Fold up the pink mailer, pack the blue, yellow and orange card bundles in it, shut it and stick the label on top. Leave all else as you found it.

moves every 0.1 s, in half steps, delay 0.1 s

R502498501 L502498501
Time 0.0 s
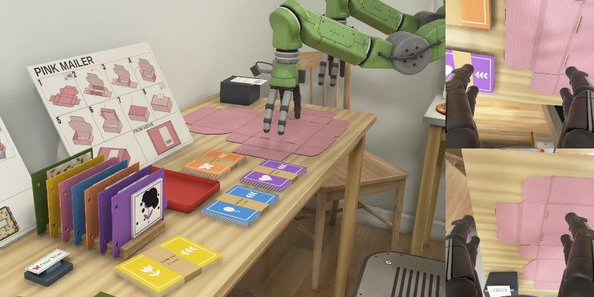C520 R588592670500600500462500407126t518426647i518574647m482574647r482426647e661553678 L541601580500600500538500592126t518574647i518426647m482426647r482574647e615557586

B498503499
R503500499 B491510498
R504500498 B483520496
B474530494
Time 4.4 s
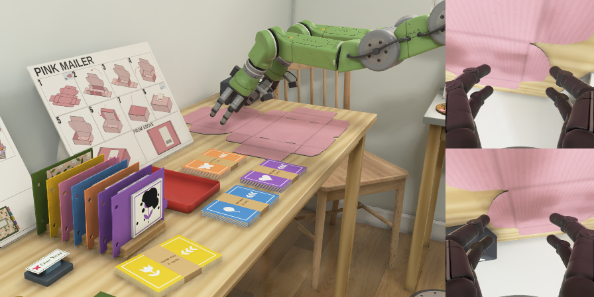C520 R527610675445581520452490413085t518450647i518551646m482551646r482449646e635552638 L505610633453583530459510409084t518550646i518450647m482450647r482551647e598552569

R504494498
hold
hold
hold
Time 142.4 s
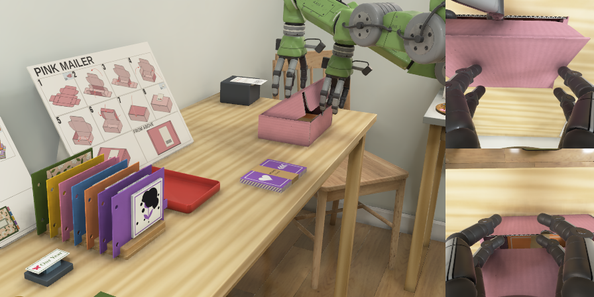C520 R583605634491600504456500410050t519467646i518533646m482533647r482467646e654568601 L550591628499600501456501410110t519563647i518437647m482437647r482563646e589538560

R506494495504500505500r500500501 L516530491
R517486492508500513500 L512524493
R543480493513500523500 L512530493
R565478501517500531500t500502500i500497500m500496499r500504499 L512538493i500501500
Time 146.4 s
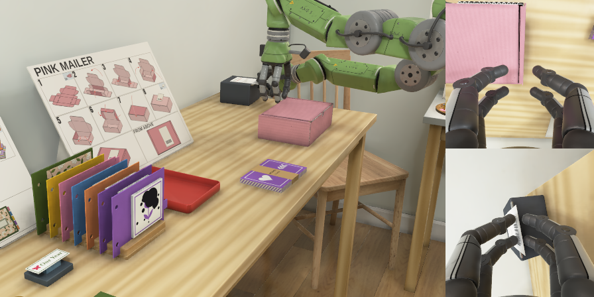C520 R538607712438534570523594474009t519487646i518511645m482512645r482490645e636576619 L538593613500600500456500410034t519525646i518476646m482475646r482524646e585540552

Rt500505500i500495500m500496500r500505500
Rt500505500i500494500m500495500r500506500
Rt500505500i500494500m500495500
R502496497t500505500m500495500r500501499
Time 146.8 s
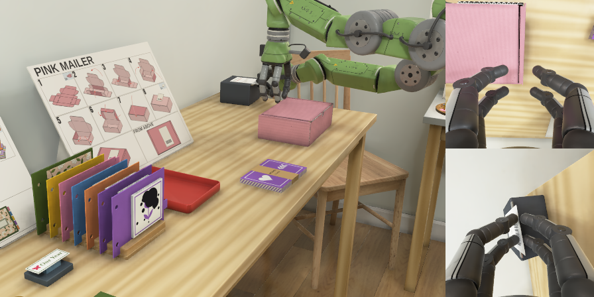C520 R538607712438534570523594474002t519491647i518509647m482510646r482492647e636576619 L538593613500600500456500410034t519525646i518476646m482475646r482524646e585540552

R504488498t500502499i500496498m500497498r500506497
R507472497502500501500t500506496i500490494m500491495r500512494
R517440492509500508500t500509494i500484491m500485492r500518491
R525420488515500513500t500509495i500485492m500484492r500517492
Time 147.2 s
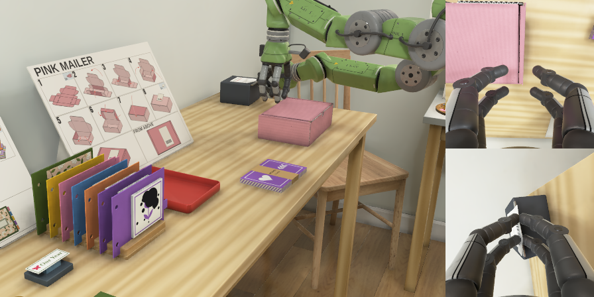C520 R538604711438534570523594475000t519494646i518504646m482508647r482494646e637576618 L538593613500600500456500410034t519525646i518476646m482475646r482524646e585540552

R518440491514500512500
R506474495r500516492
Ri500487493
R498498499
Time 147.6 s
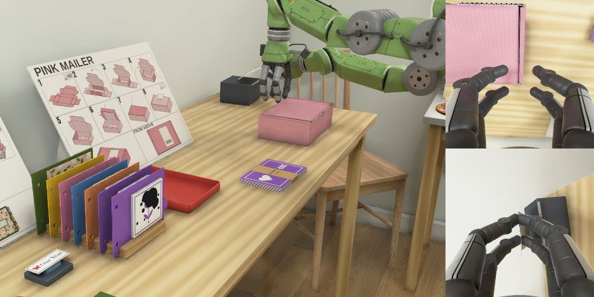C520 R542593710436524573516597482000t519494646i518503645m482507646r482496646e641578615 L538592613500600500456500410034t519525646i518476646m482475646r482524646e585540552

hold
R503496492
R513496460503506499500
R521496423505510496500
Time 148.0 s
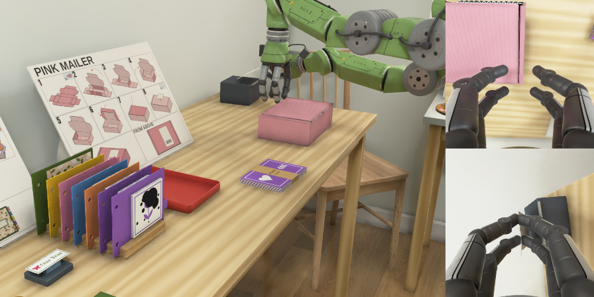C520 R541593710436524573516597482000t519494646i518503645m482507646r482496646e641578615 L538593613500600500456500410034t519525646i518476646m482475646r482524646e585540552

R526494402508514496500
R526492399508514496500
R526492399508514496500
R526494402508512496500
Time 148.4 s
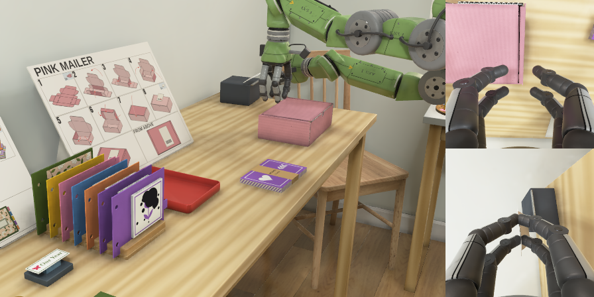C520 R546592692443523579518597485000t519494646i518502645m482507646r482496646e649582605 L538593613500600500456500410034t519525646i518476646m482475646r482524646e585540552

R526496402507510497500
R527498400506506499500
R527498400
R527502400503500499500
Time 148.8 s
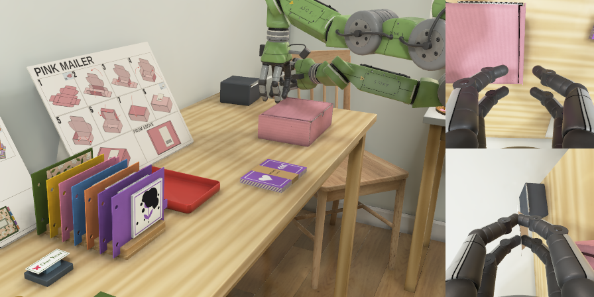C520 R552591672448521583519597488000t519494646i518502644m482507646r482496646e658583598 L538593613500600500456500410034t519525646i518476646m482475646r482524646e585540552

R527502400502498501500
R529504401502496501500 L503500502
R533506406502496501500 L517500528
R539508408502496501500 L531498560
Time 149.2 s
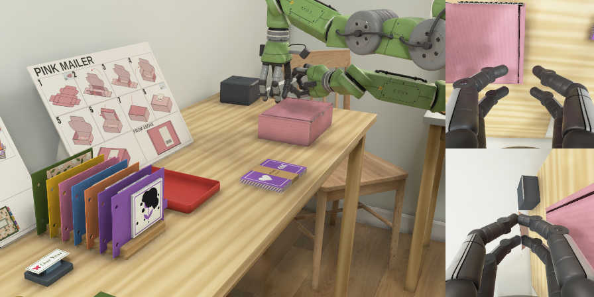C520 R558592651447519583519598489000t519493646i518503645m482507646r482496646e668583597 L538593613500600500456500410034t519525646i518476646m482475646r482524646e585540552

R545514412 L541496579
R551518421t500506498i500494498m500492497r500508497 L543498583
R535518452496500495500t500502499i500499500m500497499r500503499e515496513 L540506576502498501500e507486553
R514516480493500488500m500497498r500503498e501498503 L535516565502498501500
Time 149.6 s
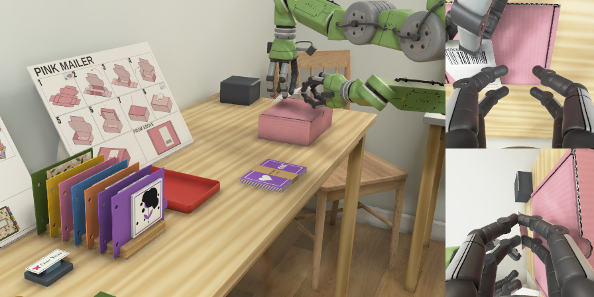C520 R567595633446519582518598490000t519492646i518503645m482507646r482496646e676582600 L545593628500600499456500410034t519525646i518476646m482475646r482525646e586536562

R498514496491500484500i500499499m500497498e489500495 L526534547
R493510500490500483500 L519550530
R496504499493500488500 L511554512
Rt500502498 L506546502
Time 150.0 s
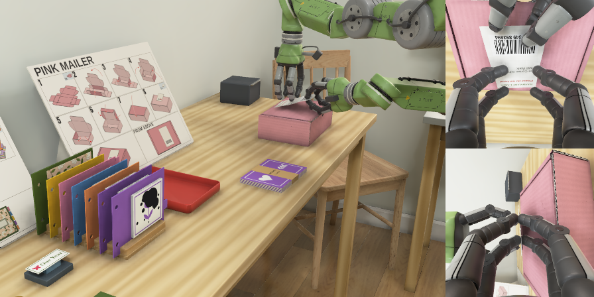C520 R568598631448529580528595484000t519492647i518505645m482508646r482495646e675582600 L551600639500600499456499410034t519525646i518475646m482475646r482525646e586535571

Rt500500499i500501500m500498499r500501499 L504530498
Rt500496500i500506501m500500499r500496500
Rt500494501i500510502m500501499r500491501 Li500499501
Ri500509501r500490501 Lt500498500i500502500m500503499r500498500
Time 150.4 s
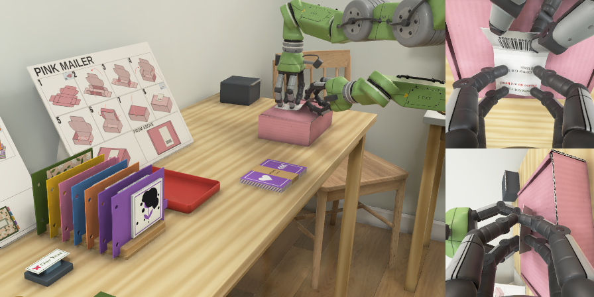C520 R568599631449531580530594484000t519491646i518505645m482514648r482495645e675582600 L552604640499600500456500410034t519526646i518476646m482476646r482525646e587536571

Rm500499498r500493501 Lt500494499i500508498m500508498r500492499
R504498498i500502500m500497498 Lt500492498i500512497m500512497r500488497
R527500485m500496497r500499500 Li500510498m500509498
R555504472i500499500m500495497 Li500503499m500503499r500494499
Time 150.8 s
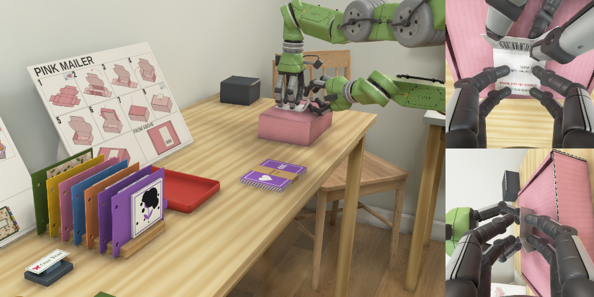C520 R568598631448530580530594483013t519486647i518514647m482518648r482486646e675582600 L552604640499600500456500410030t519524646i518479645m482480645r482524646e587537571

R560508473492492502500m500494497 Lt499500501i500497501m500497501r500502501
R544512482483486508500m500499500 Lt499502501i500494501m500494502r500505502
R535514488479482510500 Lt500503502i500494502m500493503r500506503
R530516489478480507500 Li500495502m500493503r500506503
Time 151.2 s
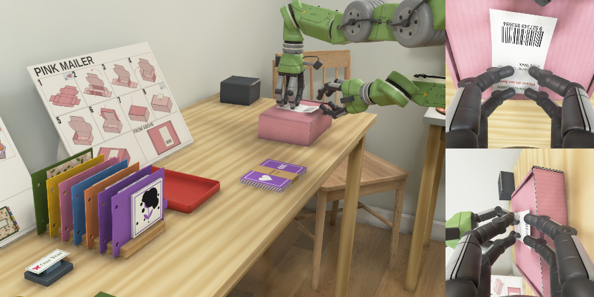C520 R578600626444534575529594479013t519485647i518514647m482513645r482486646e685579605 L552605640499600500456500410020t518519645i518484644m482486643r482516643e587537571

R519522494483480503500m500501501 Lt500503501i500496501m500493502r500506502
R508532498491478499500 Lt500503501i500496501m500493502r500506502
R502540501495478497500
R499540502496476495500 Lt500503501i500496501m500494502r500506502
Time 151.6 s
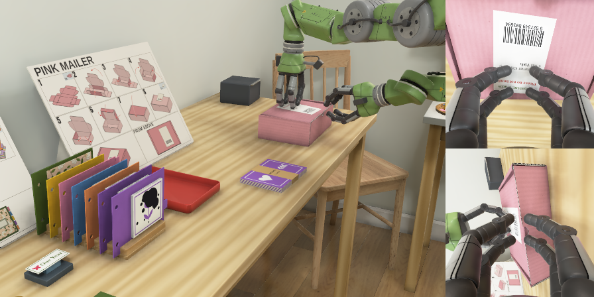C520 R582605625433541562530591472012t519485647i518514647m482514646r482486646e697575606 L552605640499600500456500410024t519521646i518480645m482483644r482517644e587537571

R499530502496476495500
R498514503496476495500
R498508503496476495500 L503510492501500503500
R496506502498478496500 L508508488501500506500
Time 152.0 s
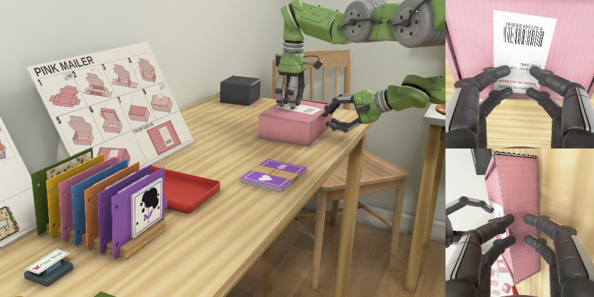C520 R581612625425545549538589475012t519485647i518514647m482514647r482486646e704573599 L552605640499600500456500410026t519521646i518479645m482482645r482518645e587537571

R496502502498486499500 L522508481501500506500t500503501
R500500500500494500500 L536510476502500504500r500503501
Rt499500500 L544510474502500504500i500498501
R498500499 L544510474502500504500m500498500
